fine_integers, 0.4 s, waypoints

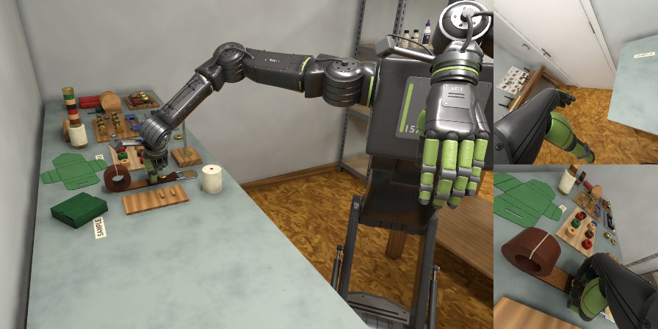R 140 -740 867, 0 0 -100, -77 -64 0, 5, tips 18 32 106, 18 60 108, 7 43 71, -10 40 63, -21 39 57. L 421 -65 1149, 0 0 -100, -100 0 0, 96, tips 15 12 123, 21 -106 124, 4 -106 125, -13 -107 122, -28 -104 102. Base. Camera 941 -174 1400, -85 -28 -45, -32 95 1
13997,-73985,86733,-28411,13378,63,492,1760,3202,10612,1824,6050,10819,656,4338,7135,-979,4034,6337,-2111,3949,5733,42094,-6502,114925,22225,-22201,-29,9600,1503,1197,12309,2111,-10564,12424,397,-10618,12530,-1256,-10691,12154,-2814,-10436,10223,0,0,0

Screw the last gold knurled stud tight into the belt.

14396,-73669,86568,-21283,23207,129,0,1853,3578,10489,1896,5562,10625,654,4336,7025,-977,4131,6189,-2093,3956,5663,42104,-6515,114926,22228,-22203,-49,9600,1501,1197,12309,2112,-10564,12424,397,-10617,12530,-1257,-10691,12154,-2815,-10436,10223,3,3,4
